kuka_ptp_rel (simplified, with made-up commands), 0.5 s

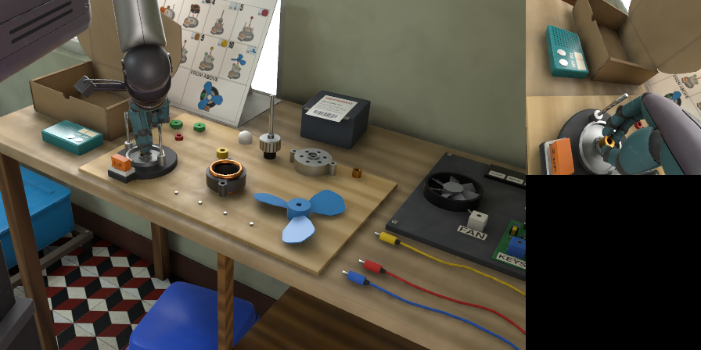R joints 1 85 -10 102 -31 -51 5, 473 -1 53, 5 -1 -100, 90 44 5, 9, tips 15 34 124, 24 58 125, 6 58 124, -10 43 56, -22 42 51. Torso joints 935. Base. Camera -455 -411 583, 84 16 -51, 20 -98 3

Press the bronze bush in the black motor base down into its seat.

PTP_REL {A1 1.70, A2 3.08, A3 -1.04, A4 -0.44, A5 -2.30, A6 -9.33, A7 -4.55}
GRIP(0.0)
